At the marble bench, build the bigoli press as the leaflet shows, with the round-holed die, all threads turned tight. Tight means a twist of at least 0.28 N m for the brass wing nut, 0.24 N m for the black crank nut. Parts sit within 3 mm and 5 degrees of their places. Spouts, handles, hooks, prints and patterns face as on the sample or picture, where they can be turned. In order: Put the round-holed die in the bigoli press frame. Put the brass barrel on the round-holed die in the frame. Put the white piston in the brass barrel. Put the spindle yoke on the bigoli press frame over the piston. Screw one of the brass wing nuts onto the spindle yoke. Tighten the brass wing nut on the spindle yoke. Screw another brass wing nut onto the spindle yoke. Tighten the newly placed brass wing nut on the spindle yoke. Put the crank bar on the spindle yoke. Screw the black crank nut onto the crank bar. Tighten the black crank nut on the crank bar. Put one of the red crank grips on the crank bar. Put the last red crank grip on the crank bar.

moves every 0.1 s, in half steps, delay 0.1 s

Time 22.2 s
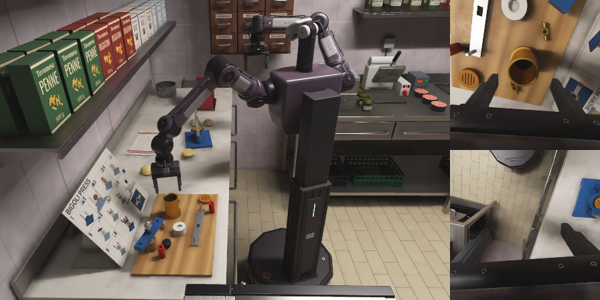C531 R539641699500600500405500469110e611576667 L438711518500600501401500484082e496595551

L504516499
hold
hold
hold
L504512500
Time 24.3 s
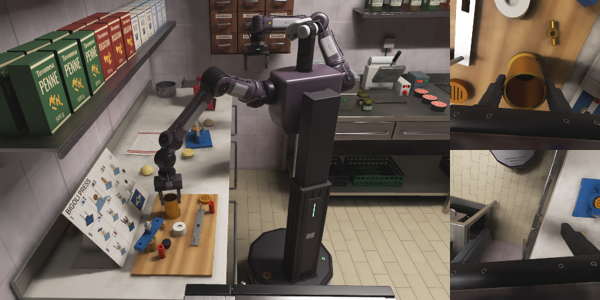C531 R539641699500600500405500469110e611576667 L438727519500600500401500484060e491604547

L504500499500500500490
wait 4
L502482499
L501462502
L495444508501500502500
L492436524
L484442549
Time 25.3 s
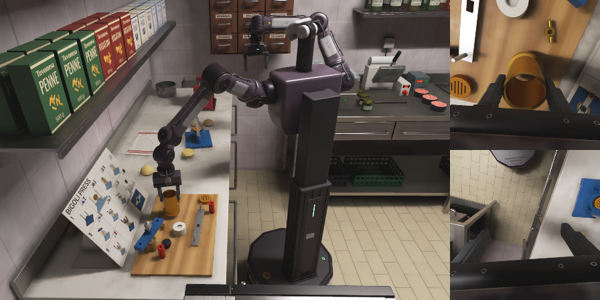C531 R539641699500600500405500469110e611576667 L438721520500600500401500484060e493600549

L474456569
L468468586
L468476597
L471482600
L476482603
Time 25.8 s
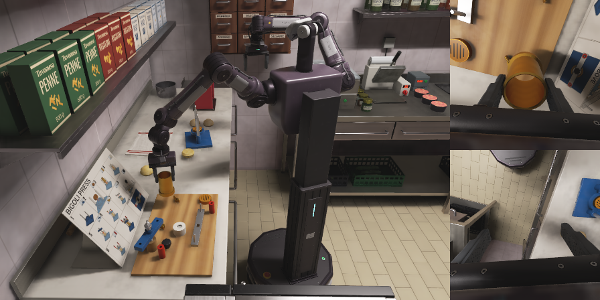C531 R539641699500600500405500469110e611576667 L430710540500600499401500484060e492593555

L480480601
L482480602
L483484604502498499500
L483484604
L486482605
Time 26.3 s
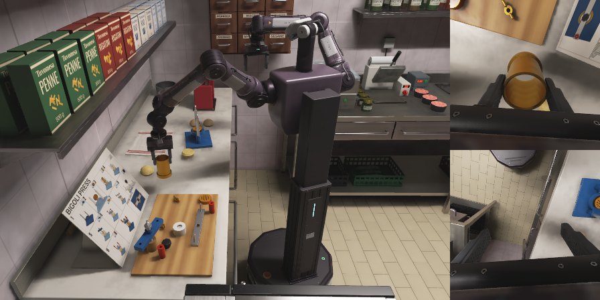C531 R539641699500600500405500469110e611576667 L423707569500600500401500484060e487592561

L490480606
L494480605
L496480604e469510537
L498480605e466512540
L502478604501498502500e466514540
